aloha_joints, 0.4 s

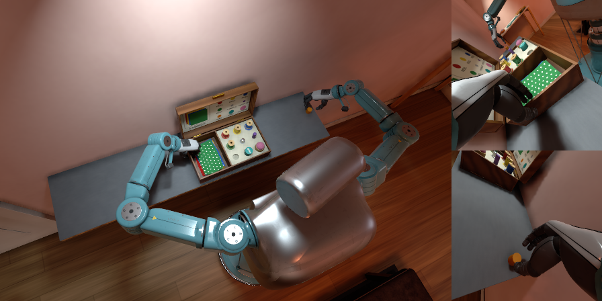R joints 60 77 -56 88 108 -57 -47, 500 -426 59, 0 0 -100, 68 74 0, 41, tips 15 19 124, 21 75 125, 4 75 125. L joints 94 60 -95 98 118 -59 -62, 477 234 66, 1 0 -100, -2 100 0, 23, tips 15 -28 124, 21 -66 126, 4 -66 126. Torso joints 251. Base. Camera 69 347 1136, 32 -23 -92, -40 -91 9
[1.642, 1.048, -1.653, 1.714, 2.060, -1.032, -1.081, 0.24, 0.015, -0.028, 0.124, 0.021, -0.066, 0.126, 0.004, -0.066, 0.126, 1.051, 1.346, -0.978, 1.544, 1.891, -0.994, -0.829, 0.43, 0.015, 0.019, 0.124, 0.021, 0.075, 0.125, 0.004, 0.075, 0.125, 0.251, 0.000, 0.000, 0.000]

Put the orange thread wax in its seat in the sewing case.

[1.642, 1.048, -1.653, 1.714, 2.060, -1.032, -1.081, 0.24, 0.015, -0.027, 0.124, 0.021, -0.066, 0.126, 0.004, -0.066, 0.126, 0.997, 1.317, -0.990, 1.506, 1.892, -0.938, -0.878, 0.43, 0.015, 0.019, 0.124, 0.021, 0.074, 0.125, 0.004, 0.075, 0.125, 0.251, 0.000, 0.000, 0.000]
